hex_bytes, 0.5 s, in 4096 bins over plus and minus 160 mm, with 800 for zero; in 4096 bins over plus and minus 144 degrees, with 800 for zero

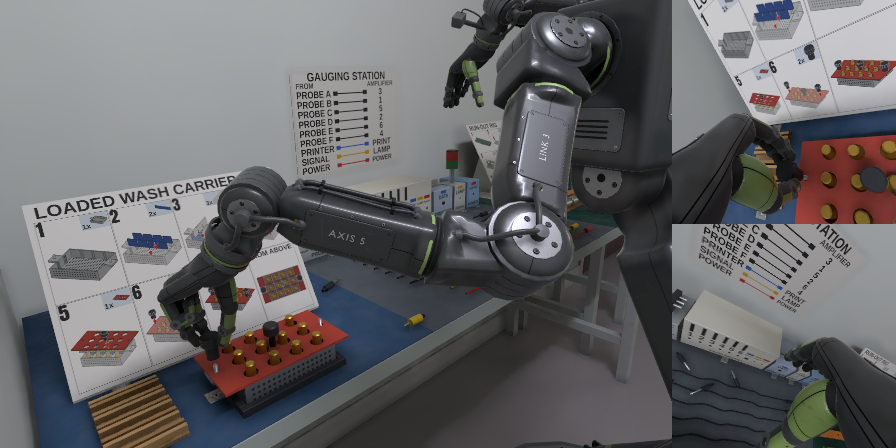R 307 31 1071, 0 100 0, -39 0 92, 96, tips 15 -12 123, 21 106 124, 4 106 125, -13 107 122, -28 104 102. L -188 299 507, 0 100 1, 93 0 -37, 20, tips 15 -29 124, 24 -63 125, 7 -66 125, -10 -43 56, -22 -42 51. Base. Camera 394, -2 29 96, 100 6 0

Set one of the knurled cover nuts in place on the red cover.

80080180180080080000080080080080080080080080080080080080080080080080780F854800800800F158008008008008008007F880C7F5800800800800800800800800800
